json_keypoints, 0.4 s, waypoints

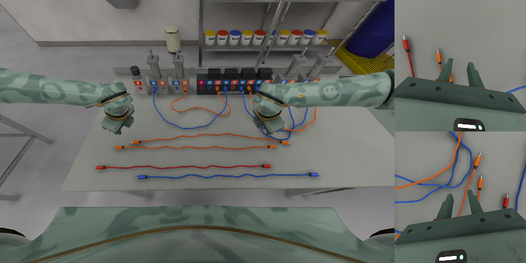R 436 -278 76, 13 -38 -91, -94 -33 0, 34. L 438 307 75, 13 39 -91, 95 -32 0, 34. Base. Head 0 58. Camera 142 0 521, 53 0 -85, 0 -100 0
{"right": {"points": [420.4, -232.1, 185.7, 461.8, -269.0, 75.9, 410.3, -286.9, 76.0]}, "left": {"points": [422.5, 260.9, 184.9, 463.5, 298.8, 75.2, 411.9, 316.2, 75.4]}, "base": [0.0, 0.0, 0.000], "head": [0.001, 1.014]}

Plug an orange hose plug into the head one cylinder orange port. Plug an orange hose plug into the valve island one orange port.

{"right": {"points": [378.4, -258.9, 171.3, 406.9, -307.0, 61.6, 352.5, -309.2, 62.0]}, "left": {"points": [382.2, 277.6, 170.8, 409.9, 325.9, 61.1, 355.5, 327.5, 61.5]}}
